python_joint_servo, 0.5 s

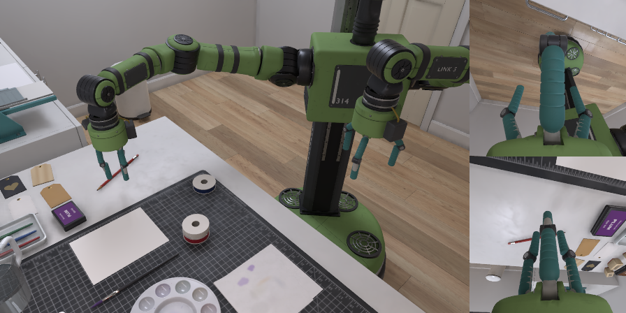R joints -41 107 33 56 106 -90 -111, 400 -629 815, 1 2 -100, 100 -5 0, 38. L joints 116 3 -91 73 115 -98 71, 455 -49 925, 0 0 -100, 0 -100 0, 102. Torso joints 516. Camera 1087 -265 1407, -79 -8 -60, -9 100 -1
right.servo_j([-0.708, 1.863, 0.583, 0.982, 1.857, -1.579, -1.933])
right.gripper.move(0.038)
left.servo_j([2.021, 0.059, -1.590, 1.279, 2.002, -1.704, 1.245])
left.gripper.move(0.102)
torso.move(0.516)

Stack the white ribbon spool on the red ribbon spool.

right.servo_j([-0.718, 1.825, 0.566, 0.816, 1.815, -1.591, -2.333])
